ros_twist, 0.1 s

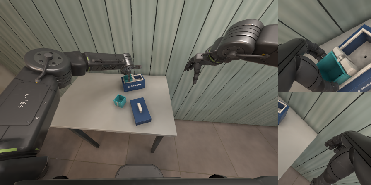R 482 -240 264, 0 0 -100, 100 0 0, 81, tips 13 -10 103, 18 89 104, 3 90 105, -11 90 102, -24 88 86. L 669 77 102, 0 0 -100, -96 -26 0, 52, tips 13 -7 104, 19 -72 106, 5 -72 105, -9 -35 47, -18 -35 43. Base. Camera 134 -2 526, 67 0 -74, -1 -100 0

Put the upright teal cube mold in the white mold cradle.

right_twist: {linear: {x: 0.000, y: 0.000, z: 0.000}, angular: {x: 0.00, y: 0.00, z: 0.00}}
right_gripper: {position: 0.081}
right_thumb: {thumb_x: 0.000, thumb_y: 0.000, thumb_z: 0.000}
right_index: {index_x: 0.000, index_y: 0.000, index_z: 0.000}
right_middle: {middle_x: 0.000, middle_y: 0.000, middle_z: 0.000}
right_ring: {ring_x: 0.000, ring_y: 0.000, ring_z: 0.000}
right_little: {little_x: 0.000, little_y: 0.000, little_z: 0.000}
left_twist: {linear: {x: 0.001, y: 0.003, z: 0.009}, angular: {x: 0.00, y: 0.00, z: 0.00}}
left_gripper: {position: 0.050}
left_thumb: {thumb_x: -0.011, thumb_y: 0.210, thumb_z: 0.021}
left_index: {index_x: 0.008, index_y: -0.104, index_z: 0.002}
left_middle: {middle_x: 0.001, middle_y: -0.115, middle_z: 0.014}
left_ring: {ring_x: 0.002, ring_y: 0.011, ring_z: 0.003}
left_little: {little_x: 0.000, little_y: 0.000, little_z: 0.000}
cmd_vel: {linear: {x: 0.000, y: 0.000}, angular: {z: 0.00}}
